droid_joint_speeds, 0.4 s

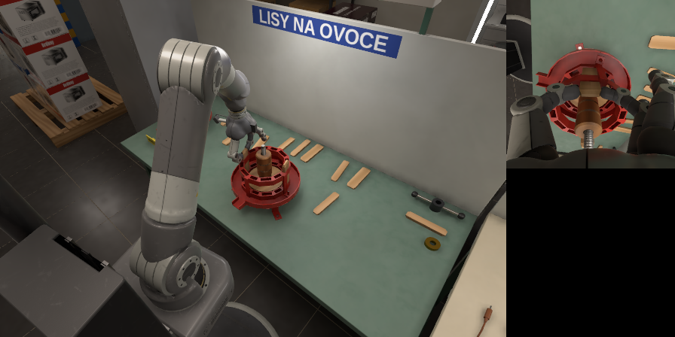R joints 1 27 21 104 -30 59 8, 575 141 184, 2 -2 -100, 100 5 2, 32, tips 0 -29 158, 30 105 171, 0 26 160, -30 106 170. Torso joints 725. Base. Camera -100 -361 926, 59 41 -70, 51 -86 -7

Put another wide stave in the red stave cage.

[0.00, 0.01, 0.00, -0.01, 0.00, 0.00, 0.00, 0.78, 0.000, -0.013, 0.003, 0.000, 0.000, 0.000, 0.000, 0.016, 0.005, 0.000, 0.000, 0.003, 0.000, 0.000, 0.000, 0.000]
